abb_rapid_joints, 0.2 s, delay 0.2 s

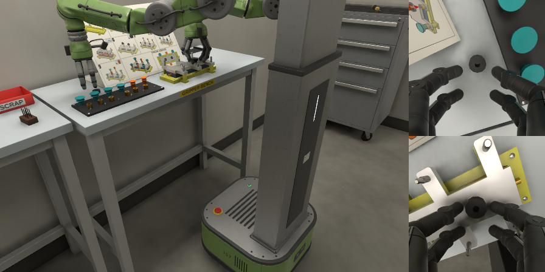R joints -39 -37 85 57 131 133 -76, 356 24 921, 0 0 -100, -40 -92 0, 33, tips 19 -25 147, 18 24 147, -18 24 147, -18 -24 146. L joints 33 1 60 42 134 129 77, 480 452 908, 0 0 -100, -91 42 0, 37, tips 18 26 147, 18 -27 147, -18 -26 147, -18 27 147. Torso joints 762. Base. Camera -509 877 1258, 60 -62 -51, -72 -69 -2
T_ROB_R: MoveAbsJ [-38.6,-37.1,85.5,56.6,131.4,132.5,-76.3], vmax, fine, tool0;
T_ROB_R: g_MoveTo 33.1;
T_ROB_R: Set_thumb [18.7,-24.8,146.9];
T_ROB_R: Set_index [18.4,24.3,146.8];
T_ROB_R: Set_middle [-18.4,24.1,146.6];
T_ROB_R: Set_ring [-18.4,-24.3,146.4];
T_ROB_L: MoveAbsJ [32.6,0.9,59.9,41.6,134.1,128.5,76.6], vmax, fine, tool0;
T_ROB_L: g_MoveTo 36.7;
T_ROB_L: Set_thumb [18.4,26.2,146.7];
T_ROB_L: Set_index [18.4,-26.6,146.6];
T_ROB_L: Set_middle [-18.4,-26.5,146.7];
T_ROB_L: Set_ring [-18.4,26.6,146.6];
Set_torso [761.9];
Set_base [0.0,0.0,0.0];

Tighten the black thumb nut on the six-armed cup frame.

T_ROB_R: MoveAbsJ [-36.7,-39.6,86.2,58.3,131.3,132.6,-127.9], vmax, fine, tool0;
T_ROB_R: g_MoveTo 33.0;
T_ROB_R: Set_thumb [18.2,-24.6,146.8];
T_ROB_R: Set_index [18.4,24.7,146.9];
T_ROB_R: Set_middle [-18.4,23.8,146.6];
T_ROB_R: Set_ring [-18.4,-24.0,146.5];
T_ROB_L: MoveAbsJ [32.6,0.9,60.0,41.6,134.0,128.6,76.6], vmax, fine, tool0;
T_ROB_L: g_MoveTo 36.6;
T_ROB_L: Set_index [18.4,-26.6,146.7];
T_ROB_L: Set_middle [-18.4,-26.8,146.8];
Set_base [-0.2,0.2,0.0];
